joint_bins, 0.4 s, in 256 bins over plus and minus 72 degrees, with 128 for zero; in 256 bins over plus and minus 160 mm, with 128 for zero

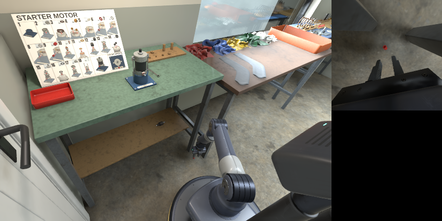R joints 31 98 55 0 28 -9, 482 -254 82, 0 0 -100, -38 -93 0, 30. Torso joints 82. Base. Camera 2 481 1353, 59 -43 -69, -51 -85 9

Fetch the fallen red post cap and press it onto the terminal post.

128 138 112 128 134 127 70 128 128 128 128
